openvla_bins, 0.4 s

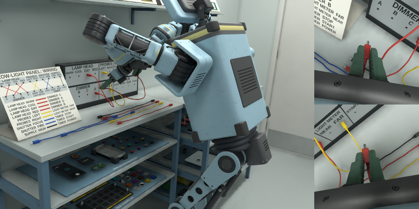R -119 -170 1668, -41 61 68, 85 -1 52, 11. L -261 -90 1481, -75 58 32, 21 -26 94, 11. Base. Camera 1338, 5 -96 -27

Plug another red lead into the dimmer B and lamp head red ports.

85 114 104 127 79 123 0 106 118 143 126 175 142 0 128 128 128
